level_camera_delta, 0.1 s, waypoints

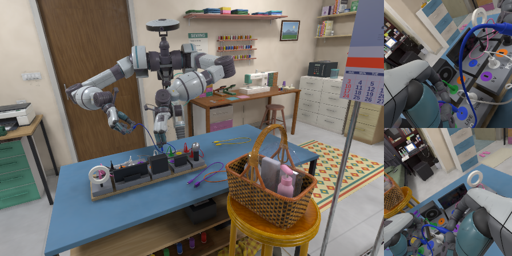R -320 387 1037, 80 60 3, -15 23 -96, 0, tips 24 45 133, 27 69 136, 9 55 79. L -171 470 1008, 7 100 0, -1 0 100, 0, tips 24 -46 133, 28 -67 136, 9 -56 79. Base. Camera 576, -2 35 94, 100 4 0

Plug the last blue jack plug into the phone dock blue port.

R500500500500500501501t501506497i501493496m500500500 L502513497495500502500t501494497i501507496m500500500 B499501500
